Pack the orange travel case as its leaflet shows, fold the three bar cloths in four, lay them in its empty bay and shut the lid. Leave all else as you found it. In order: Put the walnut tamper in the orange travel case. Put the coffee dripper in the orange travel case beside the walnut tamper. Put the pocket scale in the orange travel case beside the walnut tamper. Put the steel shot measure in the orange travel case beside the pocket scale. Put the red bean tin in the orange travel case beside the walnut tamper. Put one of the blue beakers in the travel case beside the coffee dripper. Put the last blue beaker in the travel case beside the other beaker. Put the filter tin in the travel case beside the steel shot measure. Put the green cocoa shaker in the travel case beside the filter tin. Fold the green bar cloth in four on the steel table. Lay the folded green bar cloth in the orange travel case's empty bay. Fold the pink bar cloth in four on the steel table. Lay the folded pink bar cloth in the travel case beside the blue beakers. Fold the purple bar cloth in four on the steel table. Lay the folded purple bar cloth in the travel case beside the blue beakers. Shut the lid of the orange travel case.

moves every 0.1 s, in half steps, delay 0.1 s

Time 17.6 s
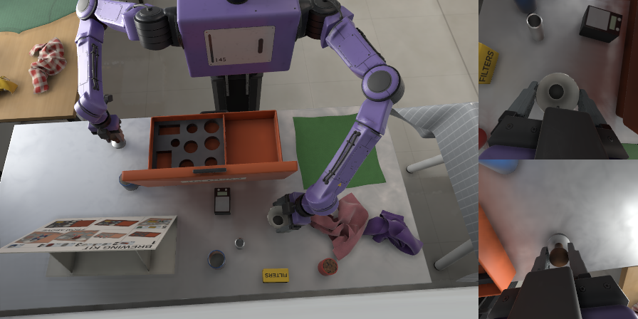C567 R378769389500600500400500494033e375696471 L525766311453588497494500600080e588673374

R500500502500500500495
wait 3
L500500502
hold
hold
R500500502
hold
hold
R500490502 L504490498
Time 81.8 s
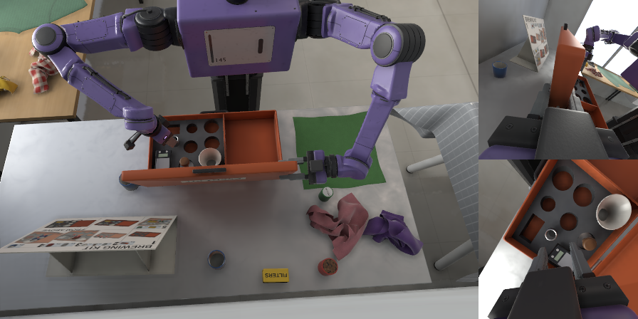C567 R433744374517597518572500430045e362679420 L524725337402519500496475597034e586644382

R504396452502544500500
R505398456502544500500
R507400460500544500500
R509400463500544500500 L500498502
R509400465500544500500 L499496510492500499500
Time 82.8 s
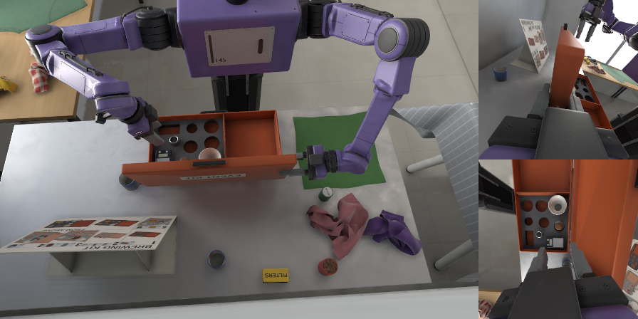C567 R436702358524597505518500402048e364669410 L524724342402519498495487599034e590641386

R519436455500544498500e519472457 L500494554462500499500
R524450450500544500504 L500496558460500499500
R528468442500544500500 L499500560458500499500
R535482438498544500504 L499504562456500499500
R539492435498542500500 L499508564456500499500
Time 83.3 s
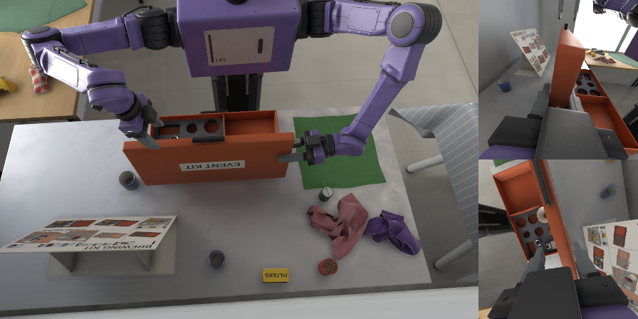C567 R441691348524597497486501401061e369663401 L523723353402519492495514599034e598639393

R539498433498542500505 L499510564454500498500
R539500433498544500500 L499514564456500499500e559530543
R539500433500544500504 L499518562454500498500e559538541
R539500433498544500500 L498522558456500499500e557544538
R539500433498544500504 L498524556458500499500
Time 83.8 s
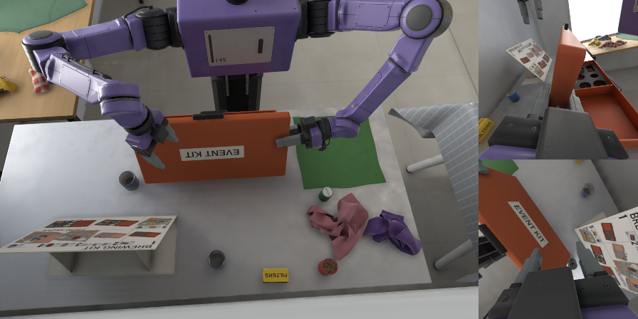C567 R449690334522597490457501410069e376657391 L523726366402518486496545589034e610645402

R539502433498544500500 L498526550460500499500
R539502431498542500500 L498528546462500499500
R537506433498542500500e548482453 L499528540466500499500
R535512432498540500503 L499528536468500500500
R533520436500538500500 L500526530472500498500
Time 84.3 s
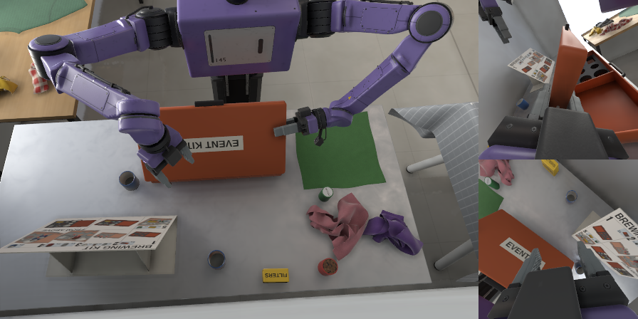C567 R457691321517597484432500427076e386653382 L522731376403514482496568573034e619656408

R533530436500536500500 L500522526476500498500
R529544440500534500500 L501514516
R527556440498530500500 L501508508492500499500
R525564442498528500500e539520465
R522570444498526500500 L500500500
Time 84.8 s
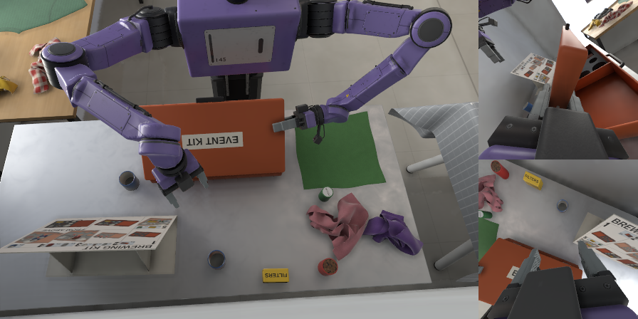C567 R464698308513597480416500446076e396653374 L522735380403512480497577564034e621661411

R522574444498526500500
R522576444498526500503
R522576446498526500500
R522576446498524500500e549532466
R518576449500522500500e546534469
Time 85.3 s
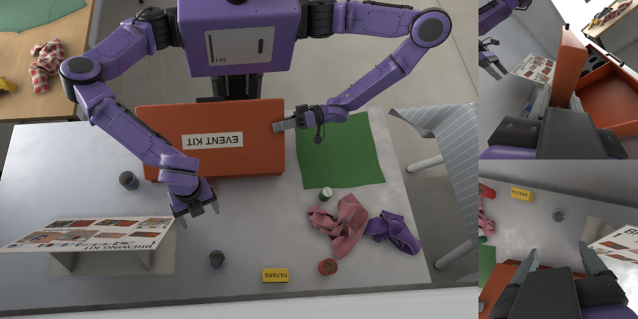C567 R469713297509597478407500463079e405657367 L522735380403513480497577564034e621661411

R518578453500518500500e544540471
R515578461500514500500
R513580467498510500500
R508580471
R506582476
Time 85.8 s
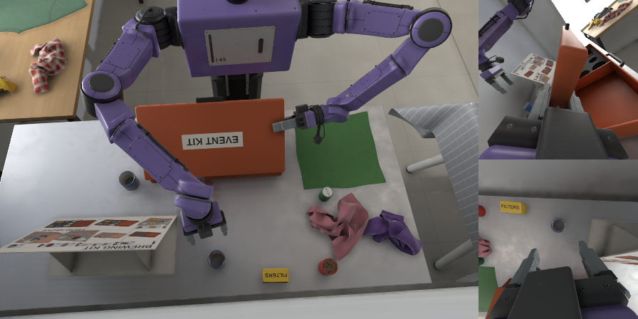C567 R473728288506597477403500474079e414665362 L522735380403513480497577564034e621661411

R506582478e523546488
R504580480e521550490
R505572482
R503562484 L500500500
R505548488
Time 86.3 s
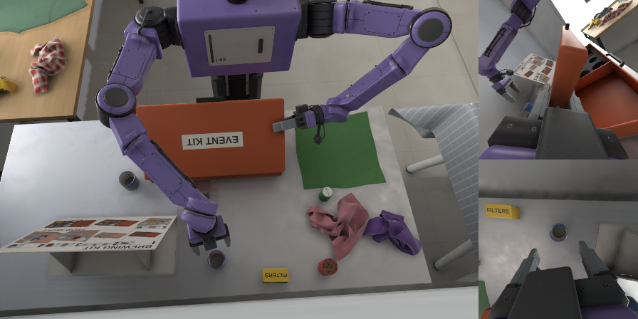C567 R474744284506597477403500474079e419674360 L522735380403513480497577564034e621661411

R503536492
R500522496
R500510498
hold
hold
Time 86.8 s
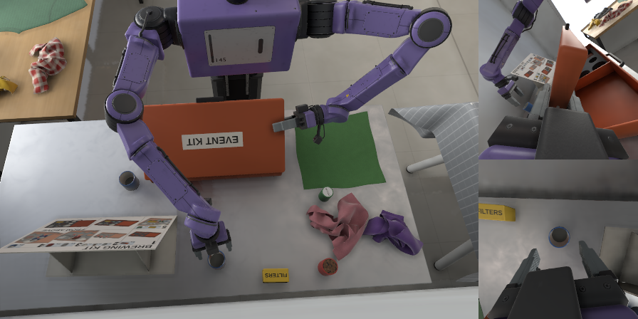C567 R474750282506597476403500474079e421676360 L522735380403513480497577564034e621661411

hold
R500506498500500500497
R500514496
R500524494
R501534492500500500496
R501544490
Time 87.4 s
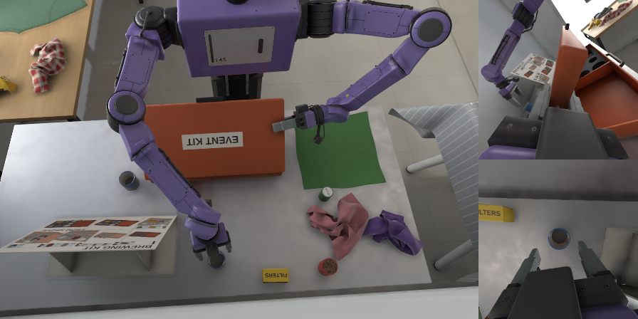C567 R474753281506597476403500474072e423678359 L522735380403513480497577564034e621661411

R501550488
R501550486
R501550486
R501546488
R501542490
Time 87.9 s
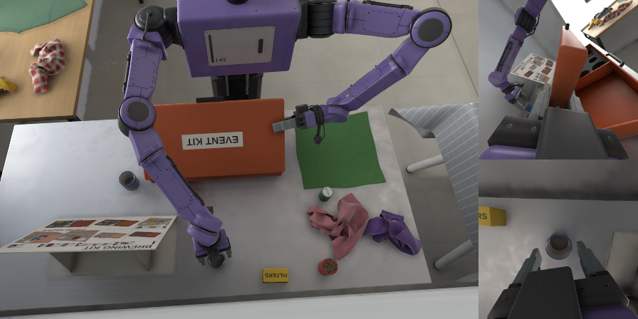C567 R475763279506597477403500474072e428684359 L522735380403513480497577564034e621661411

R501534492
R503526492
R502520494
R502514496
R500508498
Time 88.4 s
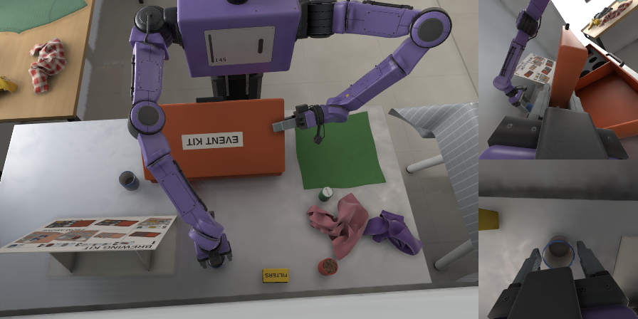C567 R475769277506597476403500474072e432689359 L522735380403513480497577564034e621661411

hold
hold
hold
R500500500500500500495
hold
R500500500500500500495
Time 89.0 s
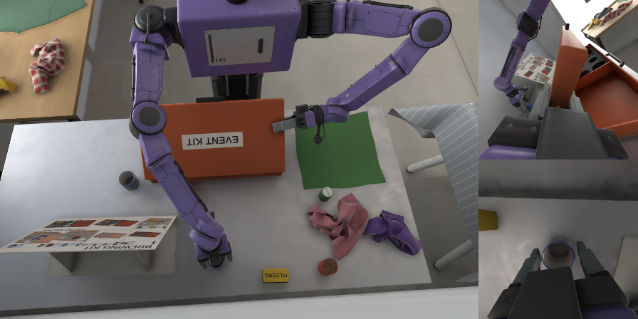C567 R475769277506597476403500474067e433689359 L522735380403513480497577564034e621661411

R500500500500500500495
R500500500500500500495
R500500500500500500495
R500500500500500500495
R500500500500500500495
